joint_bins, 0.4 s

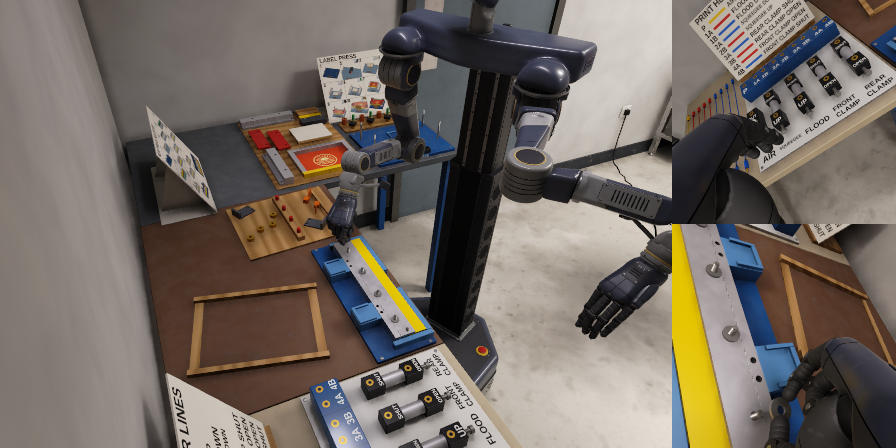R joints 2 -12 -5 112 10 -65 -20, 394 -140 81, 0 -1 -100, 93 36 0, 7, tips 18 31 107, 18 62 109, 7 45 63, -10 42 56, -22 42 51. L joints 26 87 90 72 -54 -107 -115, 401 560 273, 0 0 -100, -92 38 0, 96, tips 15 12 123, 21 -106 124, 4 -106 125, -13 -107 122, -28 -104 102. Torso joints 734. Base. Camera 1257 632 1014, -58 -55 -60, -68 73 -1

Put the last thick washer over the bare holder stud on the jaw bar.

127 125 127 118 127 141 127 0 128 128 128 128 128 128 128 128 128 128 128 128 128 128 128 128 128 128 128 128 128 128 255 128 128 128 128 128 128 128 128 128 128 128 128 128 128 128 128 128 128 128
